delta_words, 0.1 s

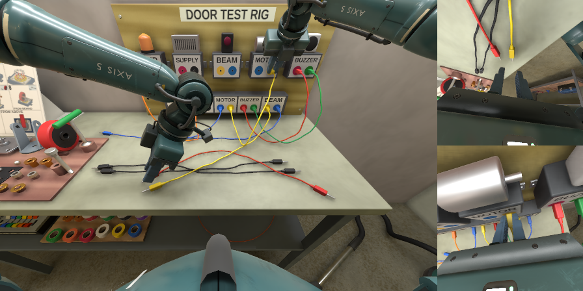R 185 123 560, 0 82 58, 100 0 0, 11. L -160 267 226, -55 82 -15, 27 0 -96, 24. Base. Head 0 40. Camera 335, 0 64 77, 100 0 0

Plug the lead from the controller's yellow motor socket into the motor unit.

R down 4 away 16 tipaway 2 close 11 L down 3 away 6 tipaway 0 B500500500 E500500
